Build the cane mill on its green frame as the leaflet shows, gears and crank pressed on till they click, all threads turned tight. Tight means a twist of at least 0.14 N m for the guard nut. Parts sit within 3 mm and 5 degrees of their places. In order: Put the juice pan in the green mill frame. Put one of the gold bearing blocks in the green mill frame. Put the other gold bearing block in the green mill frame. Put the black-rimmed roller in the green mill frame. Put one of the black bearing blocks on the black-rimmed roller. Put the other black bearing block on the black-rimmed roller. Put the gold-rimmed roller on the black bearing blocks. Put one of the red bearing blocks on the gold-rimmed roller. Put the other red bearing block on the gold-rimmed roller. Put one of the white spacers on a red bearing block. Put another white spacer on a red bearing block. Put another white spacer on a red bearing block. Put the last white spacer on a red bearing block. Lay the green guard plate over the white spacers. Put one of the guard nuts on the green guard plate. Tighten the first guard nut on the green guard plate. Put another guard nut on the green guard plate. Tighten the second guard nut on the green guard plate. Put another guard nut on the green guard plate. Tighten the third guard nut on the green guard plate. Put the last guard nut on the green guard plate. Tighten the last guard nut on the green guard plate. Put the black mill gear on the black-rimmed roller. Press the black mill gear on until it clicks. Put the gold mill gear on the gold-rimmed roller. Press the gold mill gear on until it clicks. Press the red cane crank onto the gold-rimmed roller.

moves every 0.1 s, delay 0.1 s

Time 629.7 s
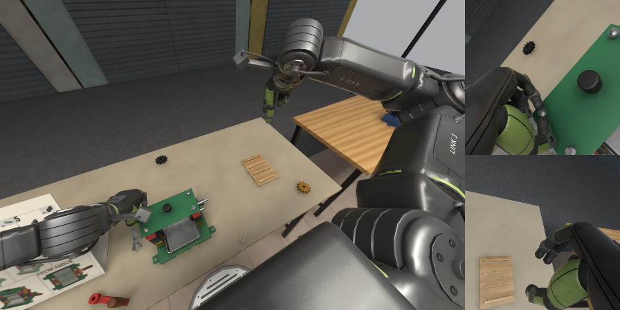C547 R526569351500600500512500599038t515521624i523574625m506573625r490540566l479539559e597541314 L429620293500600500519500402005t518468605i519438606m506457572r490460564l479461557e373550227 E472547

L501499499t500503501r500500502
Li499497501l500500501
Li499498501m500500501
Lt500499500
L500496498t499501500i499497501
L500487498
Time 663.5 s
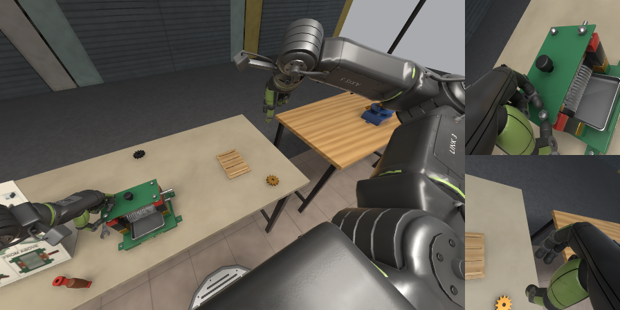C547 R526569351500600500512500599038t515521624i523574625m506573625r490540566l479539559e597541314 L402620291499600500483500401012t518473608i518436608m506456564r490458557l478459552e371537205 E472547

Lt500499499m500500506r500501506l501501505
L501499499500491500500m500500505e498509498
L502499498500476500500m500500504r500501505l500500503e496522497
L501499498500467500500r500500502e496527502
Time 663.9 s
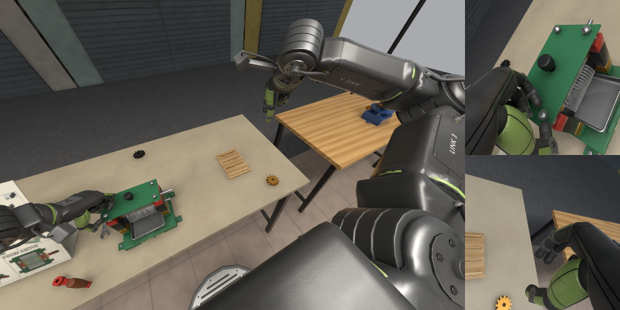C547 R526569351500600500512500599038t515521624i523574625m506573625r490540566l479539559e597541314 L402620291499600500493500400012t518473606i517433608m506456572r490460564l479461557e370539204 E472547

L500498499500462500500r500500502l500500502e497525511
L500498499500456500500
L500499499500451500500
L501499499500446500500e508499553
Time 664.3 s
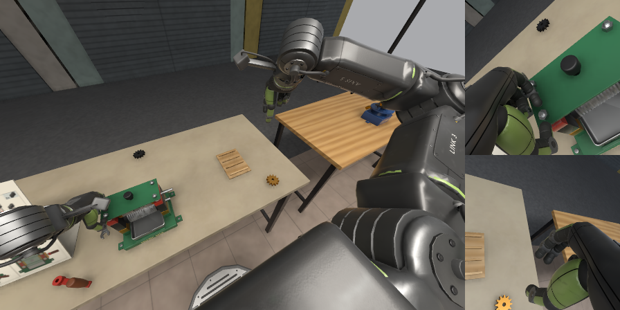C547 R526569352500600500512500599038t515521624i523574625m506573625r490540566l479539559e597541314 L402619290500600499553499415013t518473606i517433608m506456574r490460566l478461559e369549209 E472547

L501500499500443500500
L501499499499442501500
L502500498498441501500e523494555
L502500497498441501500e527476550
